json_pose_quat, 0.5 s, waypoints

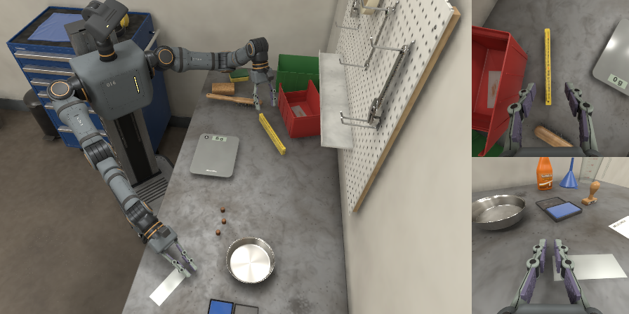R 883 -155 27, 89 19 -40, 21 -98 0, 14. L 513 448 131, 41 -11 -91, -26 -97 0, 56. Camera 1287 -267 1003, -53 39 -76, 59 81 0
{"right": {"position": [0.883, -0.155, 0.027], "rotation": [0.057, -0.833, -0.090, -0.543], "gripper": 0.014}, "left": {"position": [0.513, 0.448, 0.131], "rotation": [0.027, 0.968, -0.127, 0.216], "gripper": 0.056}}

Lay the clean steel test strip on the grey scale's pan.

{"right": {"position": [0.883, -0.154, 0.015]}, "left": {"rotation": [0.024, 0.968, -0.129, 0.214]}}
